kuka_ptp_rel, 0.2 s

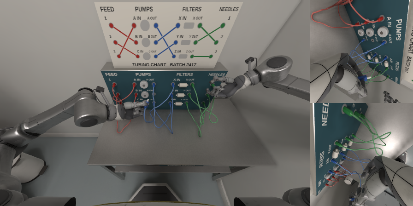R joints 39 86 -44 101 -39 63 -77, 540 -259 380, 9 100 0, 0 0 -100, 17, tips 16 27 122, 18 74 124, 7 47 80, -11 44 71. L joints 33 58 -32 136 -117 47 -18, 459 34 334, 22 -97 9, -45 -2 89, 2, tips 18 -38 121, 18 -64 124, 7 -49 68, -11 -47 60. Torso joints 784. Base. Head 0 46. Camera 135 -1 684, 69 0 -72, 0 -100 0

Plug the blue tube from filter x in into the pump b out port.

R: GRIP(17.4)
L: GRIP(0.0)
